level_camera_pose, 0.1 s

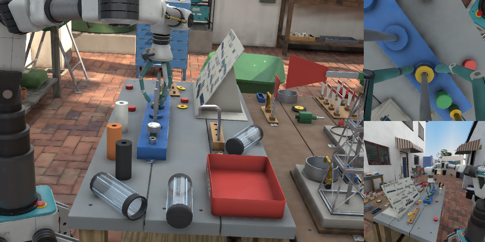R -56 505 1516, -1 100 0, -39 0 92, 50, tips 0 -31 199, 27 16 199, -27 16 199. Base. Camera 574, 2 36 93, 100 -6 0
R486626629499600500461500592050t500500500i500500500m500500500 B500500500

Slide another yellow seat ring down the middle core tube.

R486614629499600500461500592050t500501500
